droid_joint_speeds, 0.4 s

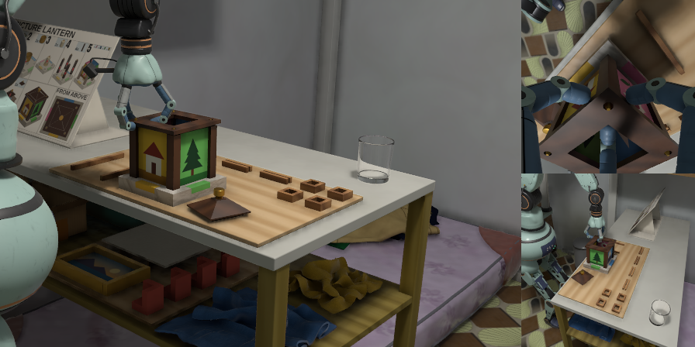R joints -10 16 126 -6 30 0, 364 62 918, 2 -2 -100, 97 26 1, 40, tips 0 -28 132, 24 14 132, -25 14 131. Torso joints 274. Base. Camera -636 -1018 1298, 76 58 -30, 62 -78 4

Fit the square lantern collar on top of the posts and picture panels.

[0.00, -0.03, 0.00, 0.01, 0.03, -0.01, 0.70, 0.000, 0.000, 0.000, 0.000, 0.000, 0.000, 0.000, 0.000, 0.000, 0.000, 0.000, 0.000, 0.000]
